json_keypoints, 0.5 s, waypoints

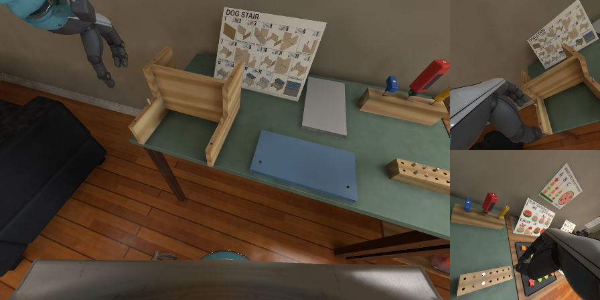R 394 -635 1108, 0 1 -100, 47 -88 -1, 0, tips 15 38 124, 16 55 126, 6 45 62. L 493 240 1139, -1 1 -100, -100 -1 1, 59, tips 16 -9 124, 21 -83 125, 4 -83 125. Base. Camera 131 -4 1370, 56 1 -83, 1 -100 0
{"right": {"points": [394.1, -635.7, 1228.3, 389.6, -625.9, 1108.3, 399.0, -643.5, 1108.2], "thumb": [14.6, 38.2, 124.0], "index": [16.1, 55.4, 125.7], "middle": [6.3, 44.8, 62.5]}, "left": {"points": [494.4, 239.1, 1258.8, 453.5, 239.9, 1139.3, 532.2, 240.4, 1138.3], "thumb": [15.6, -9.4, 123.9], "index": [20.8, -83.2, 125.3], "middle": [4.0, -83.1, 125.2]}, "base": [0.0, 0.0, 0.000]}

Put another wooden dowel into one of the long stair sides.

{"right": {"points": [395.2, -630.0, 1230.4, 390.3, -621.4, 1110.4, 399.6, -639.1, 1110.4], "thumb": [15.9, 50.9, 119.8], "index": [18.0, 41.7, 120.6], "middle": [6.3, 44.2, 63.0]}, "left": {"points": [496.1, 243.7, 1257.3, 455.4, 243.6, 1137.8, 534.0, 244.7, 1136.8], "thumb": [15.5, -9.3, 123.9], "index": [20.7, -83.4, 125.3], "middle": [3.9, -82.8, 125.1]}, "base": [9.1, 121.6, 0.086]}
